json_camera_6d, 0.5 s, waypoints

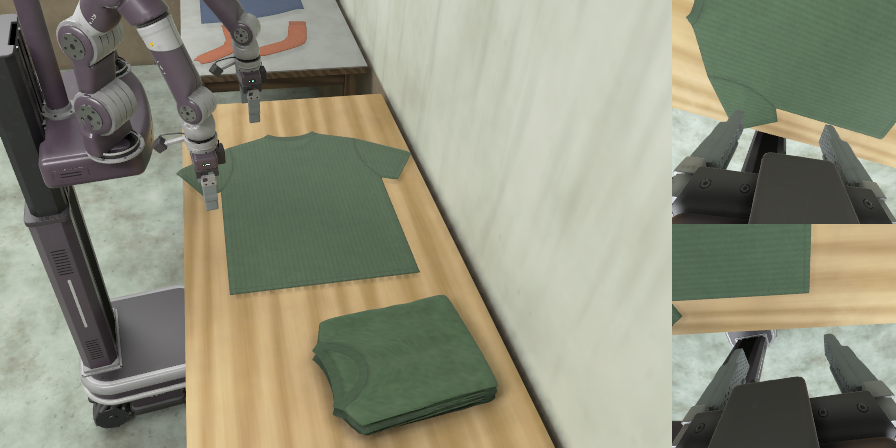R -293 -76 1385, -4 74 67, 32 64 -70, 94. L -234 -316 1652, -4 74 67, 32 64 -70, 94. Base. Camera 1955, 4 -75 -67
{"right": {"position": [-0.293, -0.076, 1.385], "rotation": [0.948, -0.183, 0.262, 0.317, 0.643, -0.697], "gripper": 0.094}, "left": {"position": [-0.234, -0.316, 1.652], "rotation": [0.948, -0.183, 0.262, 0.317, 0.643, -0.697], "gripper": 0.094}, "base": [0.000, 0.000, 0.000]}

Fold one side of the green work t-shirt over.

{"right": {"position": [-0.294, -0.076, 1.385], "rotation": [0.947, -0.184, 0.262, 0.318, 0.641, -0.698], "gripper": 0.094}, "left": {"position": [-0.234, -0.316, 1.652], "rotation": [0.948, -0.184, 0.261, 0.317, 0.641, -0.699], "gripper": 0.094}, "base": [0.004, -0.105, -0.098]}
